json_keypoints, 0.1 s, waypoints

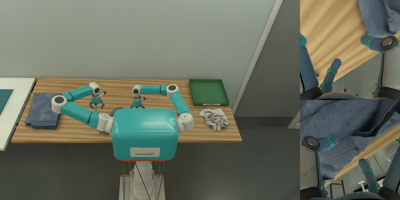R 361 55 95, -34 -1 -94, -94 0 34, 50, tips 0 -32 123, 96 0 108, 0 32 123, -92 0 112. L 343 372 181, 0 1 -100, 0 -100 -1, 50, tips 0 31 123, 95 0 109, 0 -32 123, -93 0 112. Base. Camera -1010 53 1643, 70 -5 -71, -3 -100 4
{"right": {"points": [401.7, 55.5, 207.3, 393.7, 54.6, 82.6, 327.9, 54.9, 106.4], "thumb": [0.0, -31.9, 123.2], "index": [96.4, 0.0, 108.1], "middle": [0.0, 31.5, 123.2], "ring": [-92.3, 0.0, 112.0]}, "left": {"points": [343.4, 370.5, 300.6, 343.3, 336.6, 180.3, 343.3, 406.4, 180.9], "thumb": [0.0, 31.3, 123.0], "index": [95.5, 0.0, 109.3], "middle": [0.0, -31.9, 123.2], "ring": [-92.6, 0.0, 111.7]}, "base": [0.0, 0.0, 0.000]}

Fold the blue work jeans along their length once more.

{"right": {"points": [400.6, 51.3, 204.3, 392.1, 50.4, 79.7, 327.2, 50.8, 103.2], "thumb": [0.0, -31.3, 123.6], "index": [96.5, 0.0, 108.0], "middle": [0.0, 31.3, 123.4], "ring": [-96.2, 0.0, 108.1]}, "left": {"points": [343.5, 369.9, 300.6, 343.1, 335.9, 180.3, 343.1, 405.5, 180.8], "thumb": [0.0, 31.4, 123.0], "index": [96.6, 0.0, 108.6], "middle": [0.0, -31.6, 123.1], "ring": [-96.1, 0.0, 108.4]}, "base": [0.2, 0.0, 0.000]}
